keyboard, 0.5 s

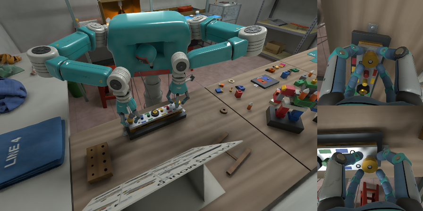R -146 492 439, 1 100 -1, -94 2 35, 39, tips 0 -26 123, 26 0 123, 0 26 123, -26 0 123. L 78 492 551, 0 100 -1, 99 0 -15, 38, tips 0 26 123, 26 0 123, 0 -26 123, -26 0 123. Base. Camera 576, -2 68 73, 100 3 0

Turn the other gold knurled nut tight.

R> x13 thumb 0 8 0 index -7 0 0 middle 0 -6 1 ring 8 0 0 L> a1 x11 thumb 0 -5 0 index -6 0 0 middle 0 6 0 ring 7 0 0
